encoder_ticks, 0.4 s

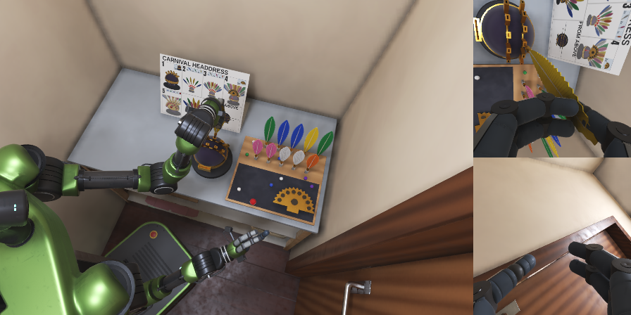R joints 20 -21 141 0 -26 0, 481 -368 1069, 67 -24 70, -66 24 71, 38, tips 0 -28 146, 12 27 147, -12 27 147. L joints -34 61 98 -56 -102 -156, 651 7 1176, 43 16 -89, 76 47 45, 0, tips 0 22 146, 12 15 121, -12 15 120. Torso joints 441. Base. Camera 314 -428 2022, 29 30 -91, 73 -69 0
2277,1814,3657,2051,1753,2046,38,0,-28,146,12,27,147,-12,27,147,1664,2747,3162,1416,886,272,0,0,22,146,12,15,121,-12,15,120,441,0,0,2048

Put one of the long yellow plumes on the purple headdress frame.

2277,1814,3657,2050,1753,2047,38,0,-28,146,12,27,147,-12,27,147,1665,2716,3182,1420,892,280,0,0,8,141,12,19,118,-12,19,118,441,0,0,2048
